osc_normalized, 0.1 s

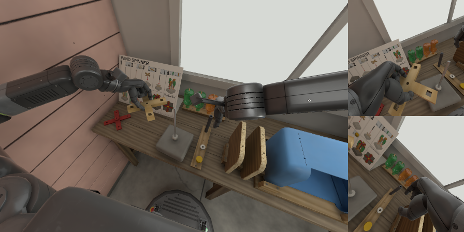R 413 -50 983, 0 0 -100, 100 4 0, 23, tips 15 20 124, 15 73 125, 6 43 74, -10 41 66, -21 39 60. L 408 234 1004, -6 -36 -93, -99 17 -1, 24, tips 15 -20 124, 16 -74 125, 6 -45 63, -10 -43 56, -22 -41 51. Base. Head 16 48. Camera 91 23 1366, 60 18 -78, 27 -96 -1

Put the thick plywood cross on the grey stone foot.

[0.000, 0.000, 0.000, 0.000, 0.000, 0.000, 0.53, 0.000, 0.000, 0.000, 0.000, 0.000, 0.000, 0.000, 0.000, 0.000, 0.000, 0.000, 0.000, 0.000, 0.000, 0.000, -0.019, -0.107, 0.085, -0.002, 0.005, -0.014, 0.79, 0.000, 0.000, 0.000, 0.000, 0.000, 0.000, 0.000, 0.000, 0.000, 0.000, 0.000, 0.000, 0.000, 0.000, 0.000, 0.000, 0.000, 0.000, 0.000, 0.000]
